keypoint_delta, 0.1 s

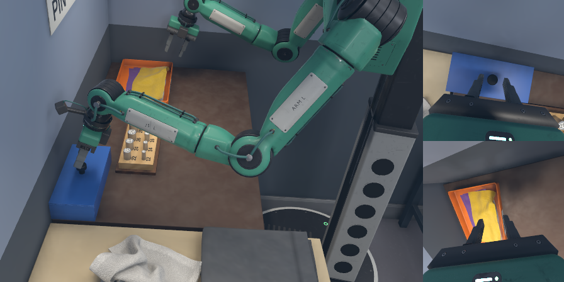R -78 774 1594, -31 95 0, 95 31 1, 45. L -282 787 947, -38 93 0, -1 -1 100, 45. Base. Camera 899, 5 60 80, 100 -8 0

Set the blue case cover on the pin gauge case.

R500500500500500500500500500 L500503500 B500500500
